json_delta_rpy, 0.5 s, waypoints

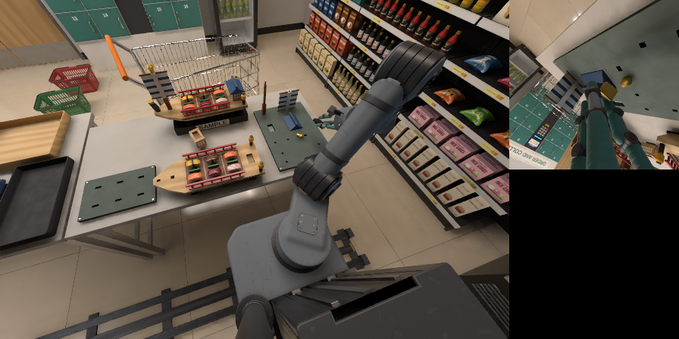R 522 -346 120, 73 7 -68, -67 -9 -73, 25. Base. Camera 6 148 726, 50 -16 -85, -30 -95 0

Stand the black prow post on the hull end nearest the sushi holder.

{"arm": {"position": {"x": -5.3, "y": 8.3, "z": 75.9}, "rotation": {"roll": -2.6, "pitch": 11.3, "yaw": -3.2}, "grip": 0.00}}
